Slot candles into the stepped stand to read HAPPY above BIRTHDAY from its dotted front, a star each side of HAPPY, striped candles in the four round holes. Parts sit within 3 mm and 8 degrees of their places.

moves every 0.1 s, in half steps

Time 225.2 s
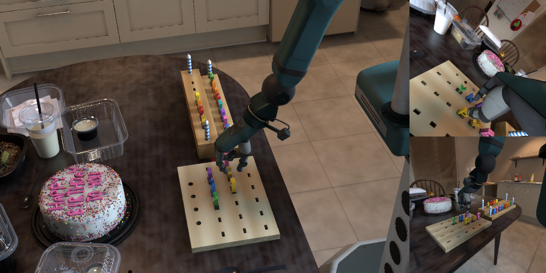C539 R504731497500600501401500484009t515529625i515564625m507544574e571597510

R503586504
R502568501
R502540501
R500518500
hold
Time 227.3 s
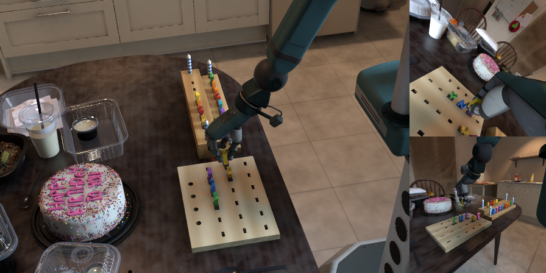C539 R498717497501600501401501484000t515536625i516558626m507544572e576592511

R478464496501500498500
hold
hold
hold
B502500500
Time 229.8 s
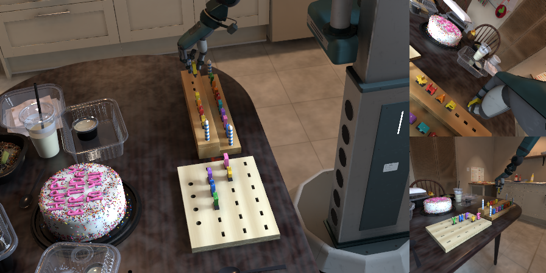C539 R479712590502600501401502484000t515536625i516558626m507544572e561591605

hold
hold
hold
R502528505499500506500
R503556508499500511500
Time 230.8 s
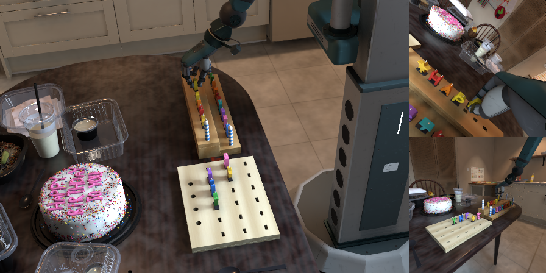C539 R480728591496600502401496484000t515536625i516558626m507544572e553599604

R500502500
hold
R500500500
hold
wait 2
R501504503
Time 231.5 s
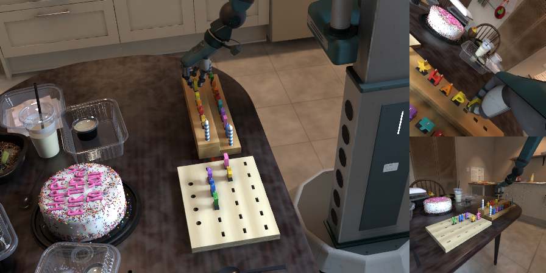C539 R479728591496600502401496484000t515536625i516558626m507544572e552600604

R500510504
R500514504
R499514502
R500518500
R500522500
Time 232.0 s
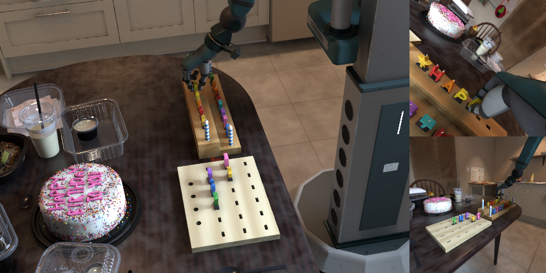C539 R479732591496600502401497484000t515536625i516558626m507544572e550602604

R500520500
R500514500499500502500
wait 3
Rt500501500i500499500
Rt499500500i500499500
Rt500498500i500502500
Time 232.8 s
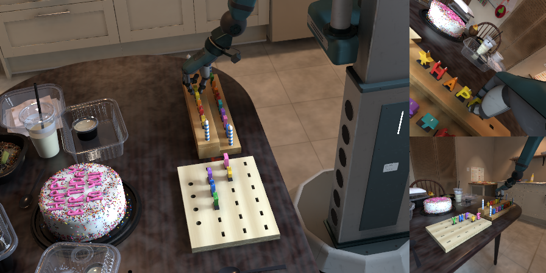C539 R479734591495600502401496484000t515536625i516559626m507544572e549604604

Rt500496500i499504500
Rt500493499i499507499m500500501
Ri499505499
Rt500497500
Ri500501500m499500501
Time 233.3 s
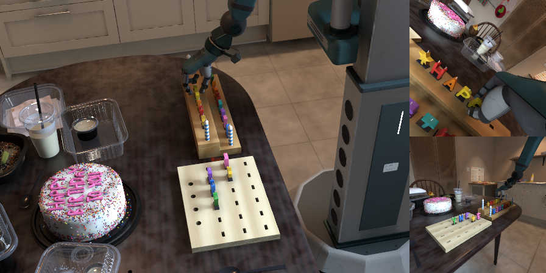C539 R479734591495600502401496484010t515529624i515564625m507544573e549604604

R500490500i500499500
R500472500
R495452496499500497500
R487438490498500495500
R479436484498500495500
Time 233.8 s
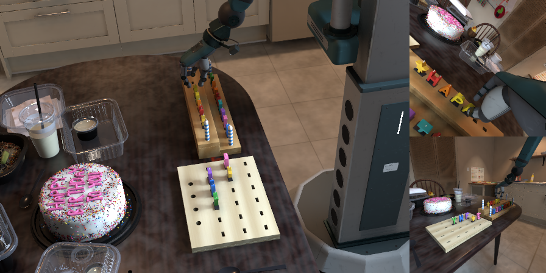C539 R478726590497600501401497484009t515530625i515564625m506544574e553599604

R475448482498500495500
R483468485498502495500
R490486493
hold
hold
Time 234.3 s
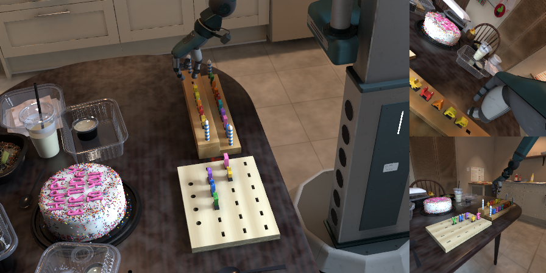C539 R474718588500600500401500485009t515530625i515564625m506544574e556596604

hold
B498500500
B491500500
B481500500
B471500500
B462500500
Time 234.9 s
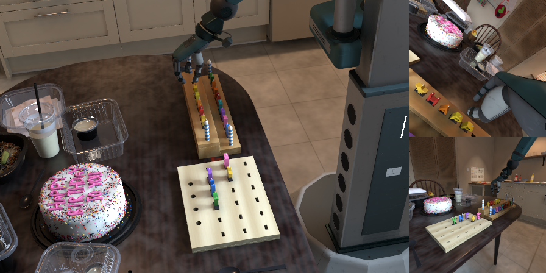C539 R475718583500600500401500485009t515530625i515564625m506544574e557596597

B453500500
B445500500
B438500500
B434500499
B431500499
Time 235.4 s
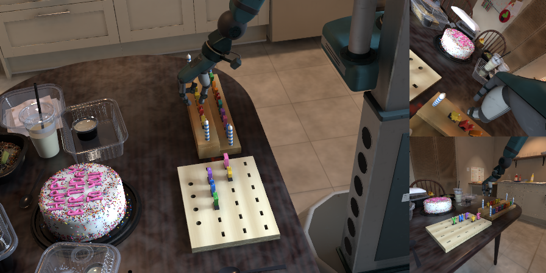C539 R480718552500600500401500485009t515530625i515564625m506544574e562596568

B429500499
B427500500
B429500500
B431500500
B436500499
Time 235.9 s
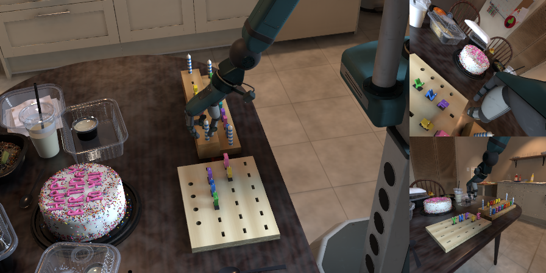C539 R487718516500600500401500485009t515530625i515564625m506544574e568596532

B441500499
B448500500
B456500500
B465500500
B474500500
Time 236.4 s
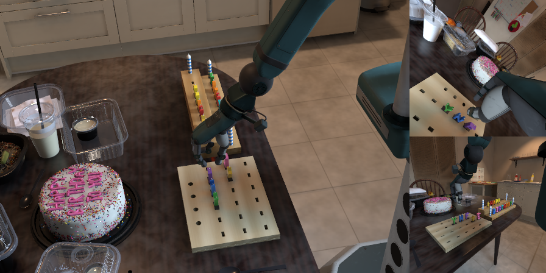C539 R491718491500600500401500485009t515530625i515564625m506544574e572596507

B484500500
hold
hold
hold
hold
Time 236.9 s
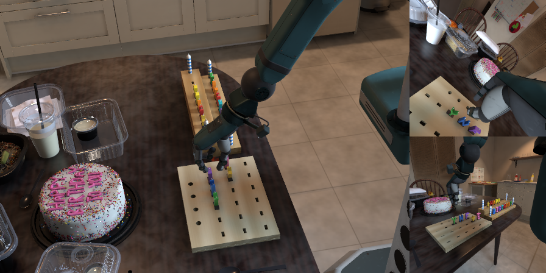C539 R491718488500600500401500486009t515530625i515564625m506544574e573596503

hold
hold
R502526496
R503554493500498500500
R506584492
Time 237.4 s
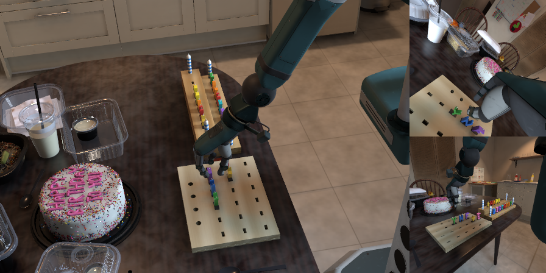C539 R492724487500600500401500485009t515530625i515564625m506544574e570599503

R506596492
R504590495
R502572496
R501542498
R500518500
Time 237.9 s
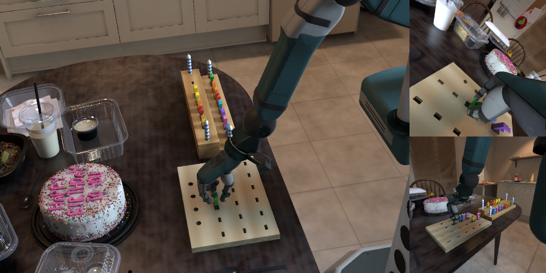C539 R492743485501600500401500484009t515530625i515564625m506544574e561613500

hold
hold
hold
R502500501t500506500i500496500
R503500504
Rt500506500i500495500
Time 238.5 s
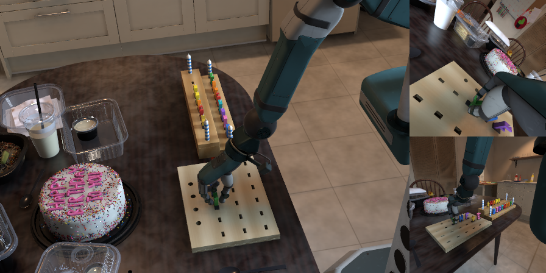C539 R493744486500600500401500485003t515534625i515560625m506544574e560613501

Rt500506500i500495500
Rt500505500i500495500
R502496501t500501499i500499499
R502484501t500502499i500498499m500500499
R500466500
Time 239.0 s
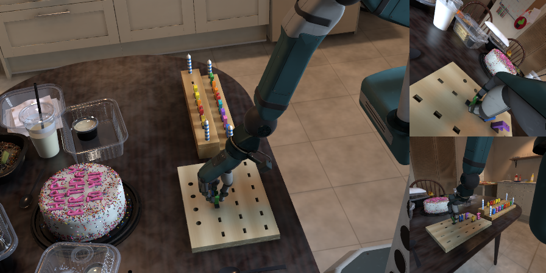C539 R493742486500600500401500485000t515536625i516559625m506544574e561612501

R501440498m500500498
R503418499
R511404501
R516400503501500498500
R519410502502500496500
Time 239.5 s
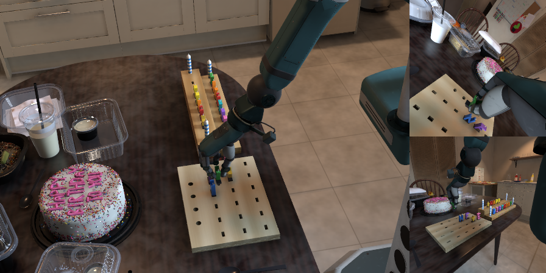C539 R495720486500600500401500484000t515536625i516558626m506544572e572597503

R517430501
R511462501
R504486500501500498500
hold
hold
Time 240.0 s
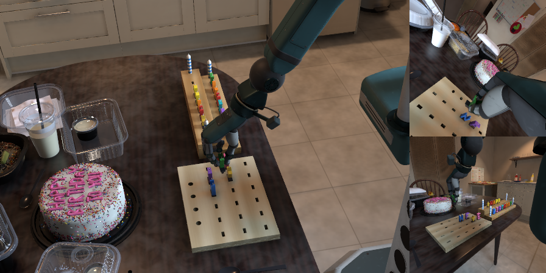C539 R497713487502600500401502484000t515536625i516558626m506544572e578591503

hold
B504500500
B512500500
B522500500
B532500500
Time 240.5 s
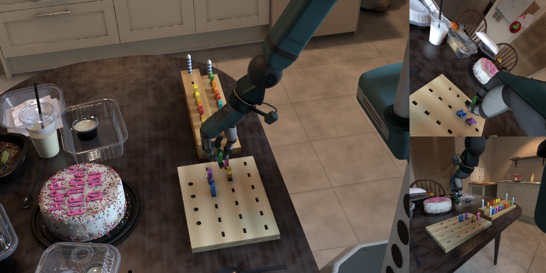C539 R496713493502600500401502484000t515536625i516558626m506544572e578591508

B540500500
B547500500
B554500500
B561500500
B566500500
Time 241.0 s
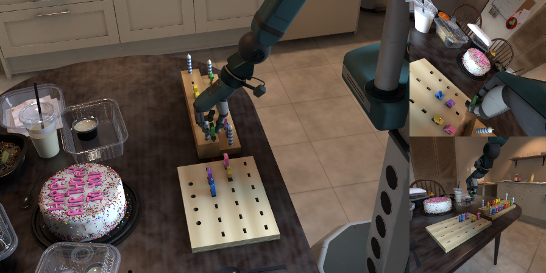C539 R491713519502600500401502484000t515536625i516558626m506544572e573591533

B569500499
B572500499
B573500500
B573500500
B573500500
